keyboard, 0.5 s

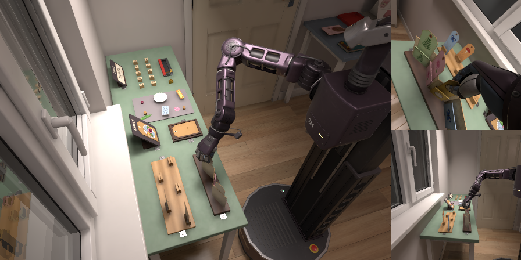R 57 931 641, 3 100 0, -71 2 -70, 0, tips 13 35 104, 18 45 103, 4 44 103, -11 57 103, -24 59 92. Base. Camera 1056, 0 76 65, 100 0 0

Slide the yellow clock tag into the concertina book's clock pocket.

> a1 r13 z18 thumb 0 -22 4 index 1 17 3 middle -1 15 4 ring 0 5 0 little 0 6 0
